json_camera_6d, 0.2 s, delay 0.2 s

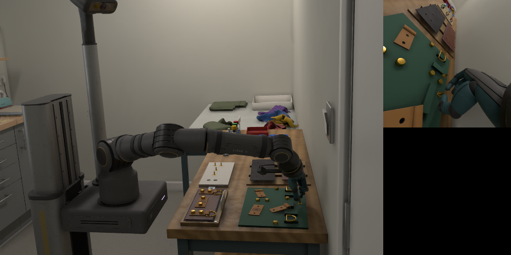R 333 220 1341, 20 97 12, 54 -21 81, 5, tips 14 27 91, 15 52 92, 5 36 62. Base. Camera 546, -6 -97 -22
{"arm": {"position": [0.333, 0.220, 1.341], "rotation": [-0.817, 0.101, 0.568, 0.541, -0.212, 0.814], "gripper": 0.005, "thumb": [0.014, 0.027, 0.091], "index": [0.015, 0.052, 0.092], "middle": [0.005, 0.036, 0.062]}, "base": [0.000, 0.000, 0.000]}

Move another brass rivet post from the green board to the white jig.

{"arm": {"position": [0.336, 0.232, 1.343], "rotation": [-0.816, 0.102, 0.569, 0.541, -0.212, 0.814], "gripper": 0.005, "thumb": [0.014, 0.026, 0.091], "index": [0.015, 0.051, 0.091], "middle": [0.005, 0.036, 0.062]}, "base": [0.000, 0.000, 0.000]}
